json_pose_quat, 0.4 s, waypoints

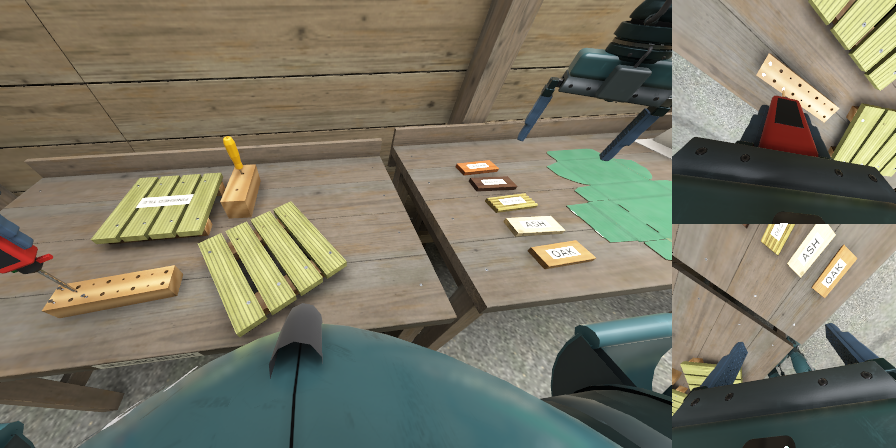R 421 -443 317, 1 1 -100, -64 -77 -1, 110. L 390 502 211, -1 0 -100, 47 -88 0, 42. Base. Camera 108 -10 503, 67 -8 -73, -12 -99 0
{"right": {"position": [0.421, -0.443, 0.317], "rotation": [0.005, -0.941, 0.338, -0.002], "gripper": 0.110}, "left": {"position": [0.390, 0.502, 0.211], "rotation": [0.001, 0.970, 0.243, -0.003], "gripper": 0.042}, "base": [0.000, 0.000, 0.000]}

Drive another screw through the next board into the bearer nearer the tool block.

{"left": {"position": [0.388, 0.500, 0.207], "rotation": [-0.002, 0.970, 0.243, 0.003], "gripper": 0.032}}
